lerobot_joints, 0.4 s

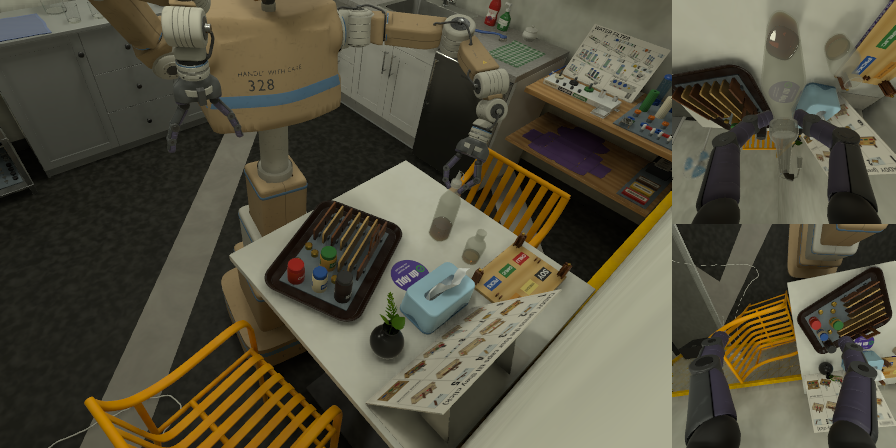R joints 157 28 -132 107 -73 52 65, 337 -277 1406, 0 0 -100, 0 100 0, 126, tips 0 -74 146, 0 74 147. L joints 99 56 -115 73 -47 31 -35, 493 379 1162, 25 -47 -85, 88 47 0, 20, tips 0 18 145, 0 -18 145. Torso joints 747. Base. Camera 1127 -416 1947, -59 37 -72, 47 88 6
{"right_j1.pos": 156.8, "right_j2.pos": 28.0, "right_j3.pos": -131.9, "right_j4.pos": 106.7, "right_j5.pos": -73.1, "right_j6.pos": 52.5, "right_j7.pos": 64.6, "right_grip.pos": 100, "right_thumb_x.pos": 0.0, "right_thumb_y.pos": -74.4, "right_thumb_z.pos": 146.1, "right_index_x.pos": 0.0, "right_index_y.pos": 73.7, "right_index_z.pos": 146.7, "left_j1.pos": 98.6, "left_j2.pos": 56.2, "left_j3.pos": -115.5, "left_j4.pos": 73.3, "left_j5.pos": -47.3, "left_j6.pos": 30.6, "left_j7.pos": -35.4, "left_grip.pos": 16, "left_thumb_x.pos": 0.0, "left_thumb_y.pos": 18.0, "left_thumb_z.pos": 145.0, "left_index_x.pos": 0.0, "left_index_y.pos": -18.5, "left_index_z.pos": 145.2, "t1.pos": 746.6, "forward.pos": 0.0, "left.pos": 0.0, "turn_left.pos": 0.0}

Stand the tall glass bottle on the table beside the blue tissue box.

{"right_j1.pos": 156.9, "right_j2.pos": 28.1, "right_j3.pos": -131.9, "right_j4.pos": 106.8, "right_j5.pos": -73.1, "right_j6.pos": 52.5, "right_j7.pos": 64.6, "right_grip.pos": 100, "right_thumb_x.pos": 0.0, "right_thumb_y.pos": -74.4, "right_thumb_z.pos": 146.1, "right_index_x.pos": 0.0, "right_index_y.pos": 73.6, "right_index_z.pos": 146.8, "left_j1.pos": 101.8, "left_j2.pos": 55.8, "left_j3.pos": -114.5, "left_j4.pos": 74.7, "left_j5.pos": -50.5, "left_j6.pos": 30.3, "left_j7.pos": -33.6, "left_grip.pos": 5, "left_thumb_x.pos": 0.0, "left_thumb_y.pos": 9.4, "left_thumb_z.pos": 142.8, "left_index_x.pos": 0.0, "left_index_y.pos": -6.4, "left_index_z.pos": 141.6, "t1.pos": 746.7, "forward.pos": 0.0, "left.pos": 0.0, "turn_left.pos": 0.0}
